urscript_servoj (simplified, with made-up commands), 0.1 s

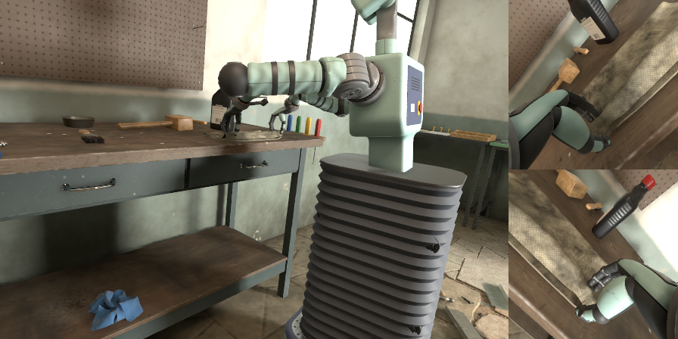R joints 65 47 -54 120 80 -124 126, 498 -117 917, 0 0 -100, 99 -17 0, 34, tips 13 16 104, 18 63 105, 3 63 105. L joints 74 59 -64 113 73 -84 89, 541 145 918, 0 1 -100, -99 17 0, 34, tips 13 -16 104, 18 -62 105, 4 -63 105. Torso joints 219. Base. Camera -262 1160 1085, 54 -81 -23, -81 -57 9
right: servoj([1.1403, 0.8143, -0.9399, 2.0989, 1.4020, -2.1608, 2.2010])
right: rq_move(146)
right: set_thumb([0.013, 0.016, 0.104])
right: set_index([0.018, 0.063, 0.105])
right: set_middle([0.003, 0.063, 0.105])
left: servoj([1.2865, 1.0310, -1.1200, 1.9745, 1.2797, -1.4740, 1.5543])
left: rq_move(146)
left: set_thumb([0.013, -0.016, 0.104])
left: set_index([0.018, -0.062, 0.105])
left: set_middle([0.004, -0.063, 0.105])
set_torso([0.219])
set_base([0.000, 0.000, 0.0000])

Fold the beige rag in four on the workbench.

right: servoj([1.1993, 0.8333, -0.9259, 2.1218, 1.5030, -2.2114, 2.2408])
right: rq_move(122)
right: set_thumb([0.013, 0.010, 0.104])
right: set_index([0.018, 0.069, 0.105])
right: set_middle([0.003, 0.069, 0.105])
left: servoj([1.3379, 1.0614, -1.1108, 2.0018, 1.3530, -1.5013, 1.5568])
left: rq_move(123)
left: set_thumb([0.013, -0.010, 0.104])
left: set_index([0.018, -0.068, 0.105])
left: set_middle([0.004, -0.069, 0.105])
set_base([0.000, 0.000, 0.0005])
